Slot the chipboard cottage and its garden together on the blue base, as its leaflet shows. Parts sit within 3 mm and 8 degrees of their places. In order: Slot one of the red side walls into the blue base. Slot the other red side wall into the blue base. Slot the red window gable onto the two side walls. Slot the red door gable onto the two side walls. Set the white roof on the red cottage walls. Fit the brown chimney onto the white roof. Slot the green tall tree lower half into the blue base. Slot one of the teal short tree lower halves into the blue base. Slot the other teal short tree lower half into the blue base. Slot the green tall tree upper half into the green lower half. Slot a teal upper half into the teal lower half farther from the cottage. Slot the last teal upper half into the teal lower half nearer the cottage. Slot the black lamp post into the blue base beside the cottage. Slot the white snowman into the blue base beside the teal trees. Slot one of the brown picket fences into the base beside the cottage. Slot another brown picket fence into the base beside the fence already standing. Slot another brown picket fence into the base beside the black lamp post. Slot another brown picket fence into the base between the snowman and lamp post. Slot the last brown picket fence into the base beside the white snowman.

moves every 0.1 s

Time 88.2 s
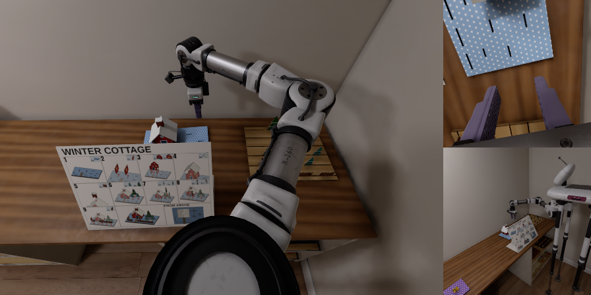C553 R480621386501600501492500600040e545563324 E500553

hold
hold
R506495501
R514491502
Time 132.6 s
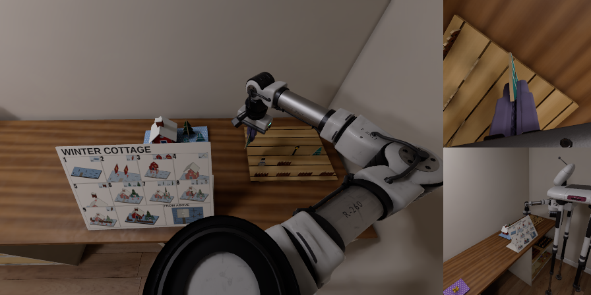C553 R527635364500600500420500560002e579570291 E500553

R453499517500480501500e477504536
R453499518500480500500e475504535
R453500519500481500500
R454500520500481500500
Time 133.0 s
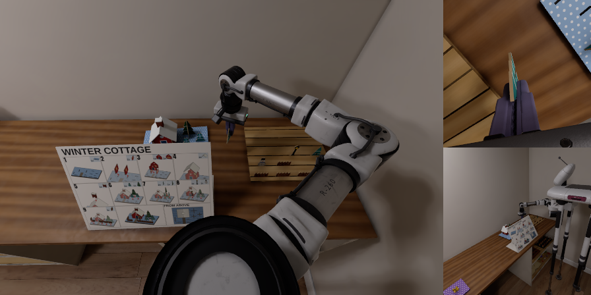C553 R508635371501600499406501535002e569571306 E500553

R454499521501481501500
R455501521501480501500
R456503521500481500500
R461504519500483500500
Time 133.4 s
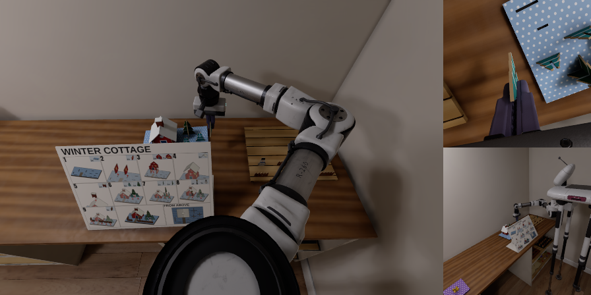C553 R489635380500600500400500508002e555572319 E500553

R467506517501486500500
R476507513501490500500
R484508508500493500500
R492506504
